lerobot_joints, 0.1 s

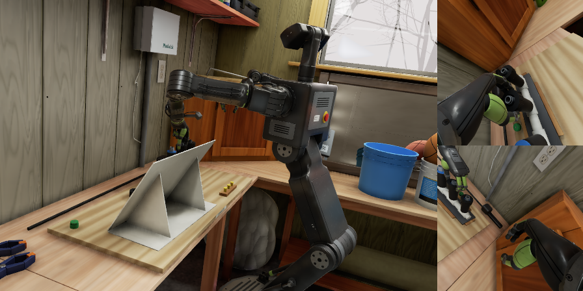R joints 87 57 -74 105 82 -67 15, 518 -205 331, 0 0 -100, 83 56 0, 35, tips 15 22 124, 24 72 126, 6 72 126, -10 40 66, -22 39 60. L joints 98 46 -119 95 111 -32 -30, 508 156 175, 1 2 -100, -44 90 1, 45, tips 14 -17 124, 24 -77 125, 6 -77 125, -10 -42 56, -22 -42 51. Torso joints 459. Base. Camera -572 1315 584, 58 -78 -24, -78 -62 12
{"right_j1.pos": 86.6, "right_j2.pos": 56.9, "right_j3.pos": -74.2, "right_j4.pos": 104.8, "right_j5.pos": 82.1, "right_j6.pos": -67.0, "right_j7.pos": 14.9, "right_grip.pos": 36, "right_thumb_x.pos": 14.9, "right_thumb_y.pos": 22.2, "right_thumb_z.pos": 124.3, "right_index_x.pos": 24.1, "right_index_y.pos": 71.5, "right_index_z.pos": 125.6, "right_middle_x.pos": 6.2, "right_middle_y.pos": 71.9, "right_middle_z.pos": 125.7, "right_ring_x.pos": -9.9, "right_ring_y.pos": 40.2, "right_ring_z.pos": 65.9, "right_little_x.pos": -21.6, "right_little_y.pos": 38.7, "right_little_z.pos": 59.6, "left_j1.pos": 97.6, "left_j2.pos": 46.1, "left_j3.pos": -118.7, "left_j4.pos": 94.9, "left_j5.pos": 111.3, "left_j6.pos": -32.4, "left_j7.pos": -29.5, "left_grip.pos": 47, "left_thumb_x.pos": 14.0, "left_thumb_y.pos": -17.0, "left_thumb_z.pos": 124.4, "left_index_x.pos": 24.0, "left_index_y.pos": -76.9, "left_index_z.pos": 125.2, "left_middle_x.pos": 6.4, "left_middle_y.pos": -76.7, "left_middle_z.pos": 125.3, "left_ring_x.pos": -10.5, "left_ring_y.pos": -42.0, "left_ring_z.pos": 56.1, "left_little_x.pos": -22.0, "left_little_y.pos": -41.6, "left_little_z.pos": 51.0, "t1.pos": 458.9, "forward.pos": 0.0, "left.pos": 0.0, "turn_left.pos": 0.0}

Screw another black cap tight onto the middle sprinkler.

{"right_j1.pos": 87.2, "right_j2.pos": 56.9, "right_j3.pos": -74.7, "right_j4.pos": 104.8, "right_j5.pos": 82.4, "right_j6.pos": -67.0, "right_j7.pos": 15.0, "right_grip.pos": 36, "right_thumb_x.pos": 15.0, "right_thumb_y.pos": 22.1, "right_thumb_z.pos": 124.3, "right_index_x.pos": 24.1, "right_index_y.pos": 71.6, "right_index_z.pos": 125.6, "right_middle_x.pos": 6.2, "right_middle_y.pos": 72.3, "right_middle_z.pos": 125.7, "right_ring_x.pos": -10.0, "right_ring_y.pos": 40.4, "right_ring_z.pos": 65.6, "right_little_x.pos": -21.1, "right_little_y.pos": 39.5, "right_little_z.pos": 58.9, "left_j1.pos": 89.9, "left_j2.pos": 45.7, "left_j3.pos": -107.0, "left_j4.pos": 87.9, "left_j5.pos": 118.8, "left_j6.pos": -45.7, "left_j7.pos": -52.1, "left_grip.pos": 32, "left_thumb_x.pos": 14.6, "left_thumb_y.pos": -33.2, "left_thumb_z.pos": 121.7, "left_index_x.pos": 22.6, "left_index_y.pos": -68.0, "left_index_z.pos": 124.5, "left_middle_x.pos": 5.7, "left_middle_y.pos": -68.2, "left_middle_z.pos": 124.1, "left_ring_x.pos": -10.7, "left_ring_y.pos": -42.2, "left_ring_z.pos": 55.9, "left_little_x.pos": -21.5, "left_little_y.pos": -41.6, "left_little_z.pos": 50.8, "t1.pos": 457.2, "forward.pos": 0.1, "left.pos": -0.1, "turn_left.pos": 0.0}
